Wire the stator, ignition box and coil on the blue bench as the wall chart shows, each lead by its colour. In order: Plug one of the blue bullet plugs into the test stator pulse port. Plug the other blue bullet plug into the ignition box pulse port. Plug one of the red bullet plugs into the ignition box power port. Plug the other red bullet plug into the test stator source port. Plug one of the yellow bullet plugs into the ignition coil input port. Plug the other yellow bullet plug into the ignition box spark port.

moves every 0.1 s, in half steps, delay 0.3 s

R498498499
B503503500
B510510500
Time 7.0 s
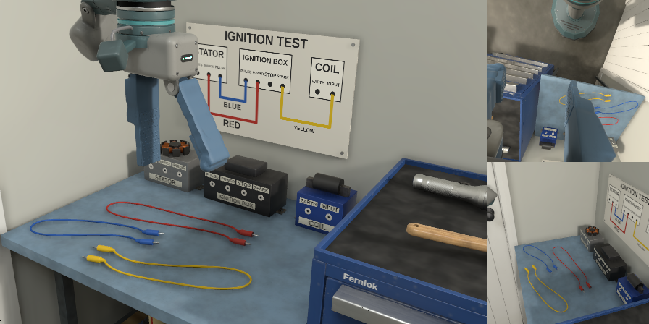C521 R476557395500600500418500557090e433460317

B520519500
B530527500
B537534499
B542539499
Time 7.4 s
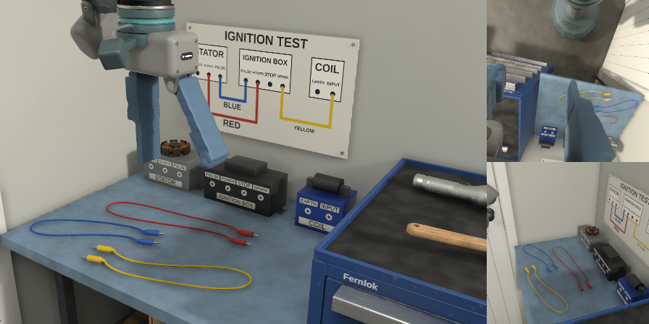C521 R475557398500600500418500557090e433460320

B544541500
B544541500
B542539500
B537534500
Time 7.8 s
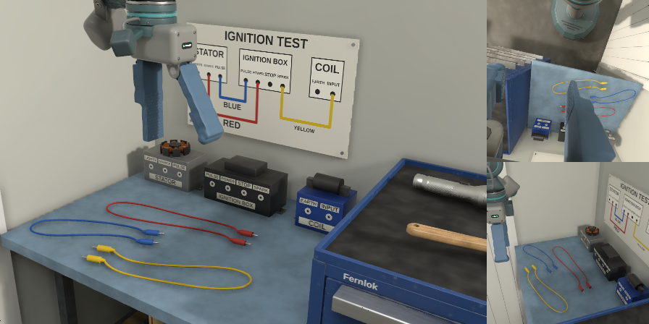C521 R472557421500600500418500557090e430460340

B529527500
R501496493 B520519499
B510509500
hold
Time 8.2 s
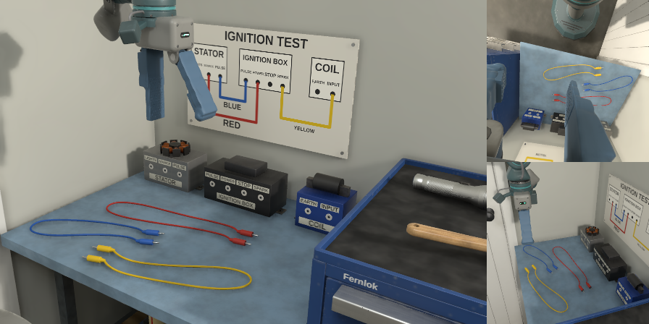C521 R469557445500600500418500557090e427460364

hold
hold
hold
R493516508508506509460
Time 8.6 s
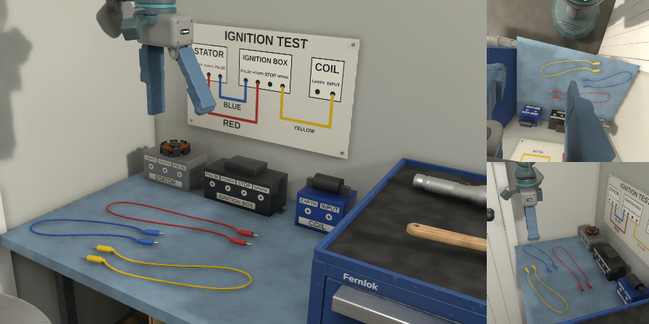C521 R469557449500600500418500557090e426460371

R486532517515514519460
R479552524523522528460
R473568534529530533500
R470580540532538533460
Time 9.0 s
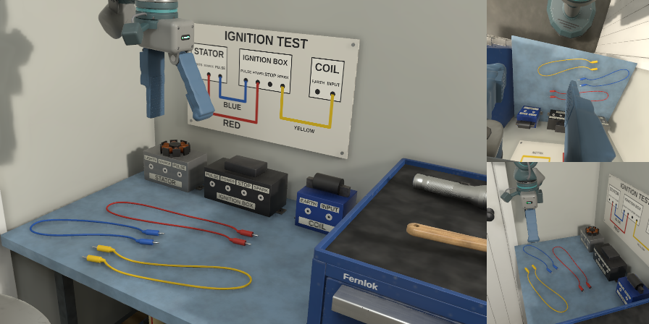C521 R468560451495600504420494560090e427460372

R469584545529544531474
R469590545523548525500
R470594546518550519500
R472596544512548511500
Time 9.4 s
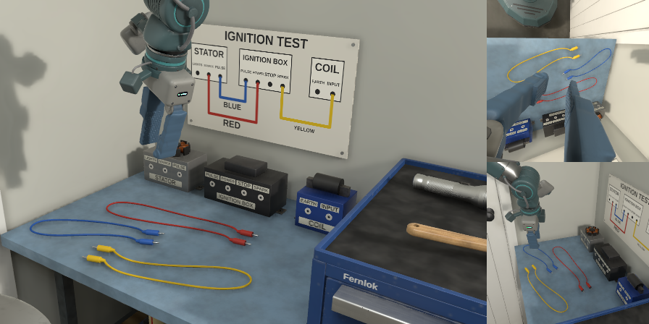C521 R462575459475593528442463572026e432462376

R473598543503546503500
R473600540495544496500
R473602537489540491500
R478594531486534488500
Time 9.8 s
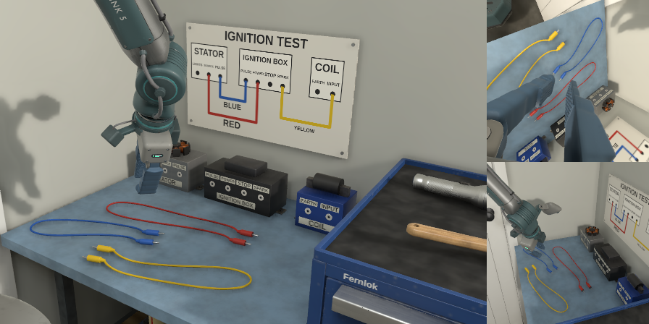C521 R456596470478586546476449583024e439466388

R483582522485528487500
R488562511487520491500
R493542505491510495500
R499520502
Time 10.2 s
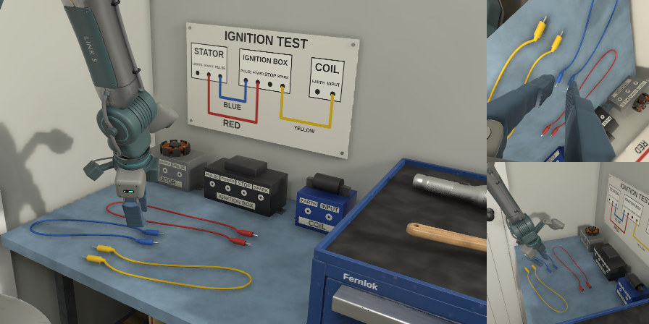C521 R451618478495590543498457590024e439475407

hold
R500496497500500500500
hold
R498498499
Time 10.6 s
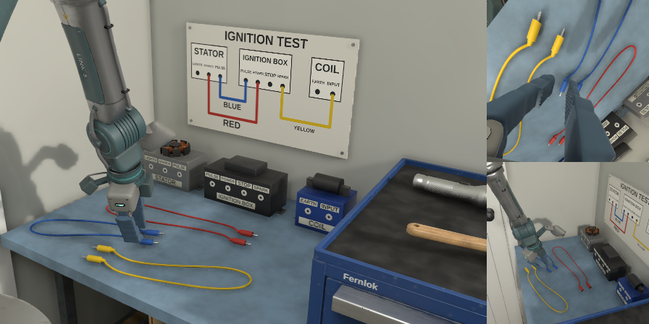C521 R450627480501593537503463593024e437481416

hold
hold
hold
hold
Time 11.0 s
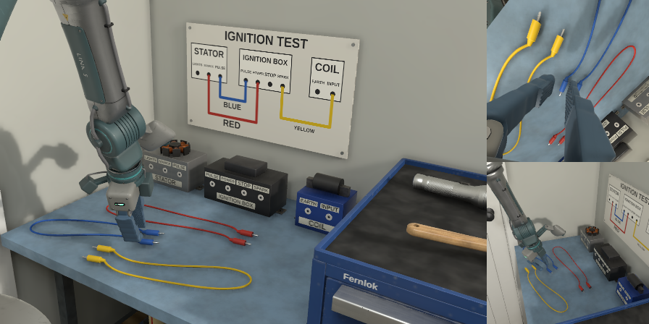C521 R450626480501593537503463593024e437481416

hold
R500498494
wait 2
R500498497
hold
R501500498500500500489
R503514505
R507530514
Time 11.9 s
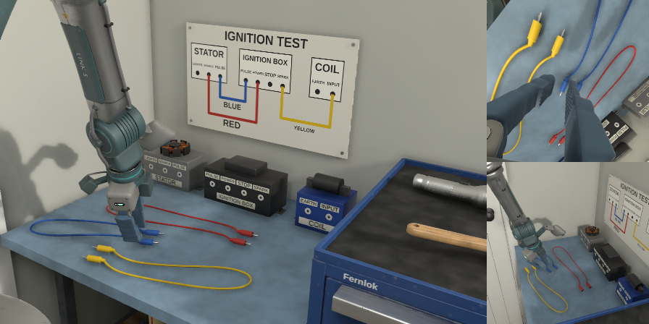C521 R450626480501593537503463593024e437481416

R507536517
R505534512
R503524508
R500518506
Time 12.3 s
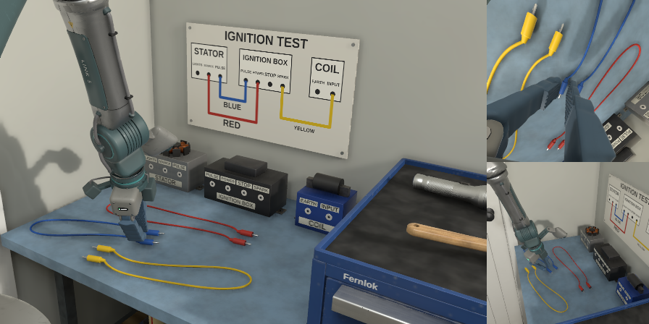C521 R451631482501593537503463593013e438484419

R499512502
R500508500
R499506502500500500497
R500506500
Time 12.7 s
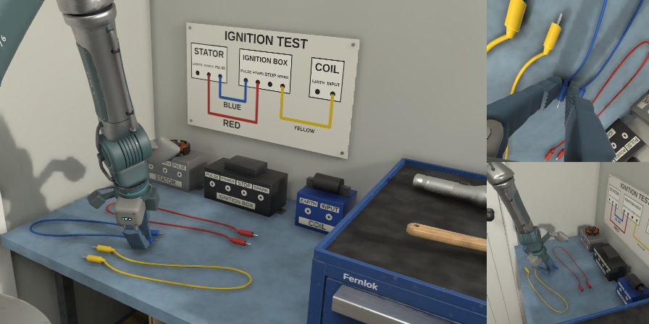C521 R452636484501593537503463593013e440489425

R500506500500500500493
hold
hold
hold
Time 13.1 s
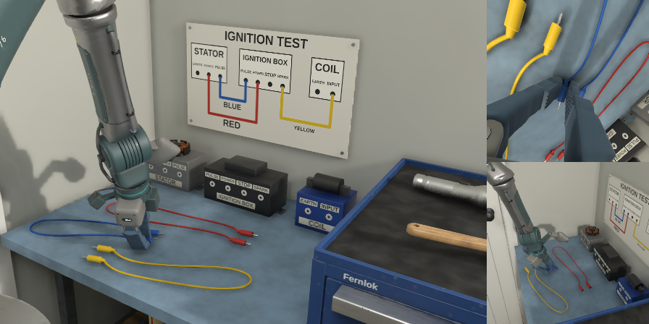C521 R452636484501593538503462593012e440489425

hold
hold
R498498499500500500500
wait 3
R500498497
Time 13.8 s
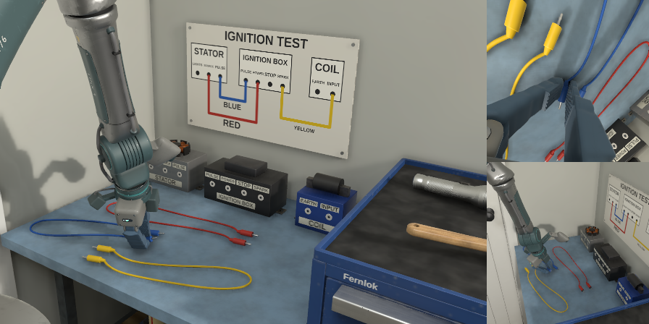C521 R452636484500593538503462592010e440489425

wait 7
R500498497500500500510
R500498497500500500504
hold
hold
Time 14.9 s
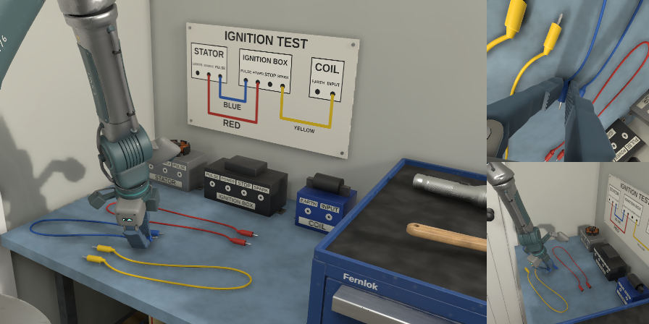C521 R452636484500593538503462593010e440489425

hold
R500498497500500500496
hold
hold
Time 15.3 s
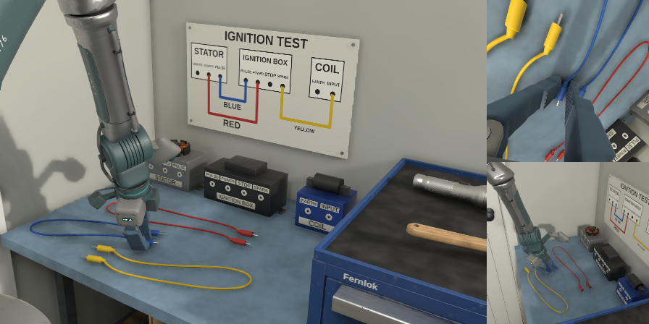C521 R452636484500593538503462593014e440489425

hold
R500498497500500500496
hold
hold
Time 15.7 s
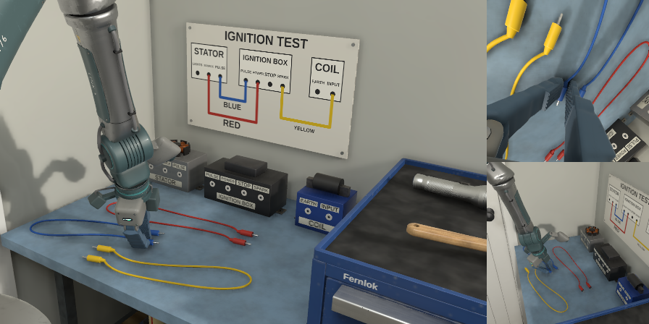C521 R452636484500593537503463593010e440489425

hold
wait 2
R498498496503500500511
hold
R500498497500500500500
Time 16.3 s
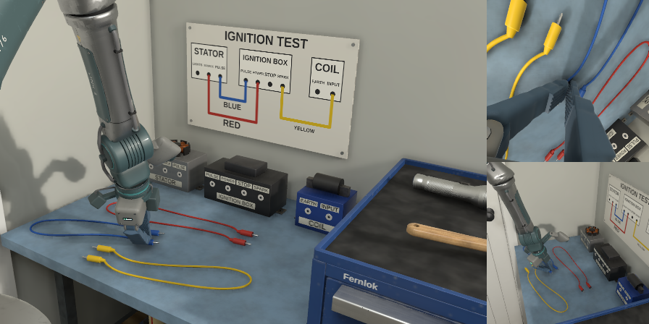C521 R452636484500593537503463593002e440489425

hold
R500500497
hold
R500496497
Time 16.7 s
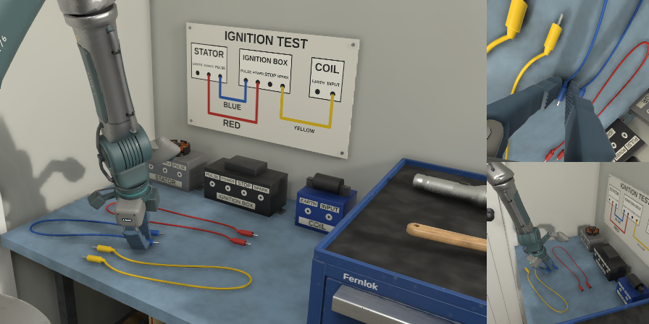C521 R452636484500592538503462592012e440489424

R500488494
R499476489500502497511
R499462483
R499458480
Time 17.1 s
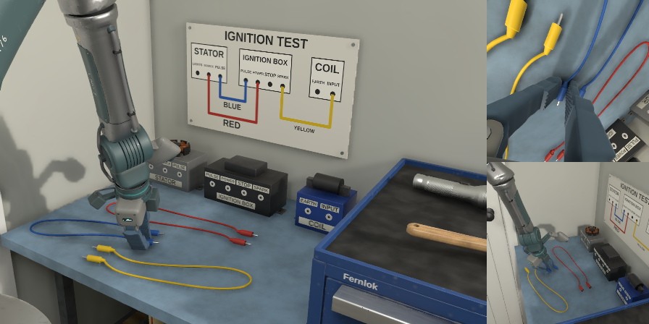C521 R452636484500593538503462593013e440489424

R500464482
R501478487
hold
hold
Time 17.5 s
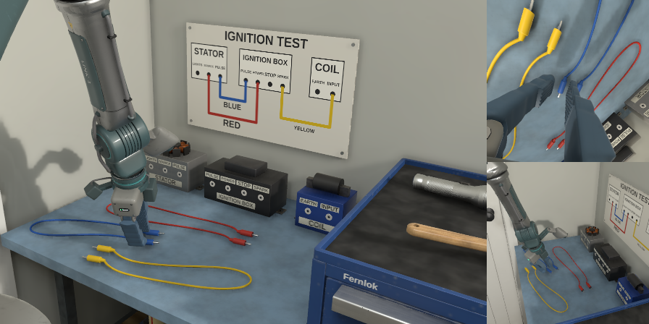C521 R452629482502593538503462592024e438483419

hold
R498498496
hold
hold
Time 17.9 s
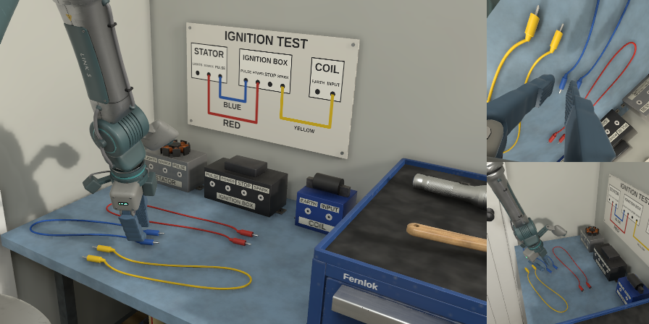C521 R452626481502593538503462593024e438481416

hold
R499514504499504502489
R499530510497508500500
R499538513497508500500
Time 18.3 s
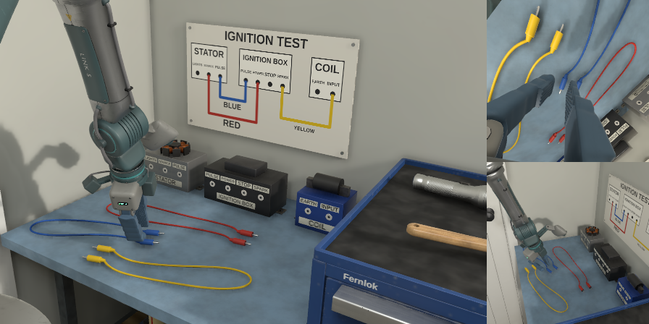C521 R452626480502593537503463593024e437481416

R499534510
R499524507500502500500
R500516506
R500512503
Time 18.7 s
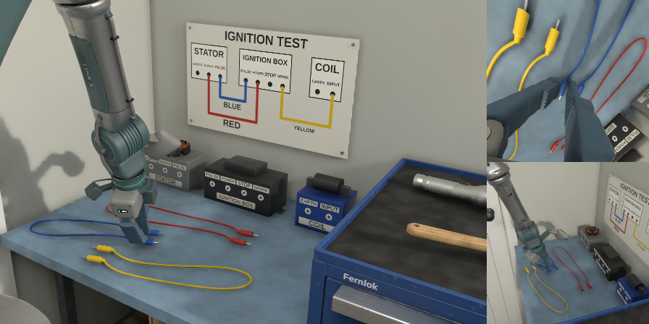C521 R452633483502594535508465593013e438485421

R500508500
R500502497
hold
hold
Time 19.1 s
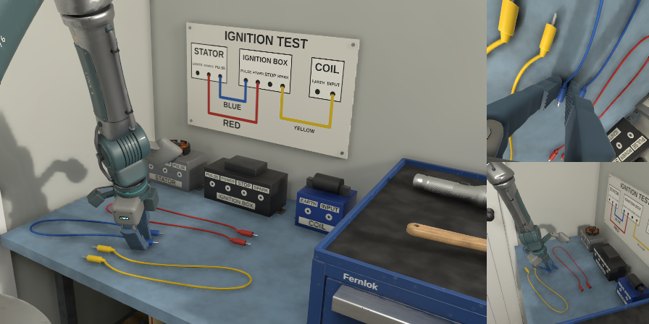C521 R452637485503594535509465593013e439489425

R500500497500500500497
hold
R500500497500500500497
hold
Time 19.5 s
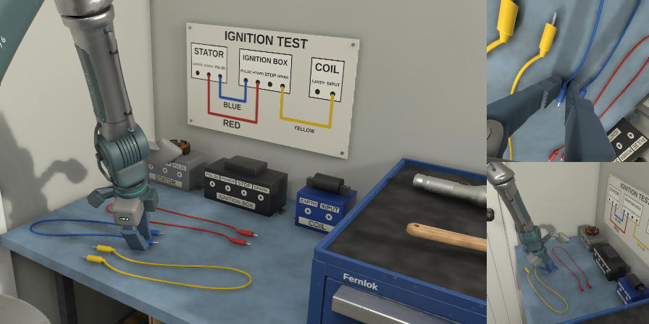C521 R452637485503594535508465593013e439489426

hold
R500500497500500500495
hold
hold
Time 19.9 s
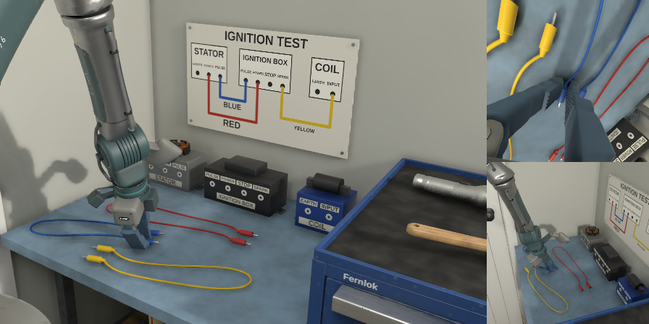C521 R452637485503594535508465593010e439489426

hold
hold
hold
R500476497506498500500
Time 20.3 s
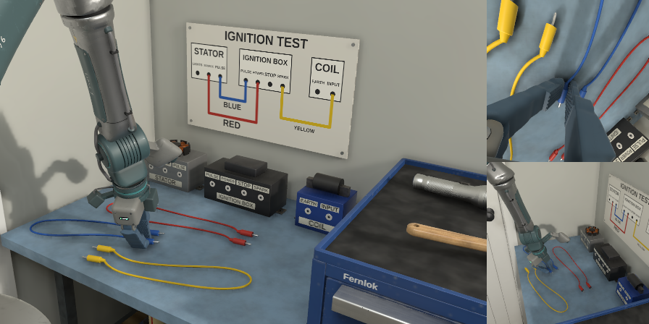C521 R452637485503594535508465593008e439489426

R500454503511496499500
R496442523519484503500
R492446546523470510500
R490460566522460514506
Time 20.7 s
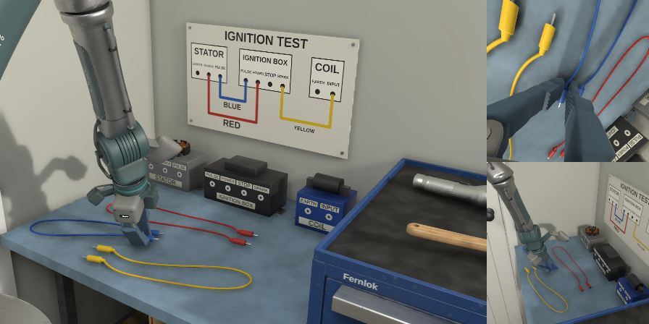C521 R452633485503593537507462592008e439488424

R493476560516466512500
R496492529508482507500
hold
hold
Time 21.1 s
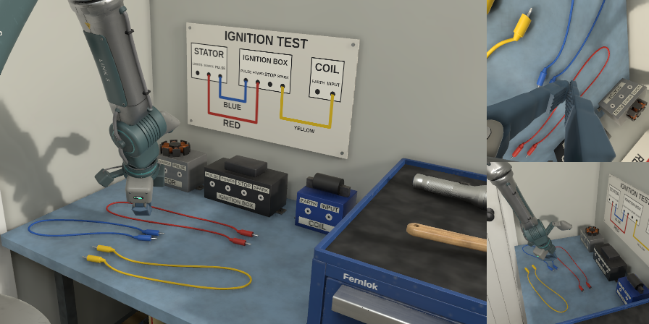C521 R450624496487586550490449585000e441485420

hold
R500498497500500500522
hold
hold
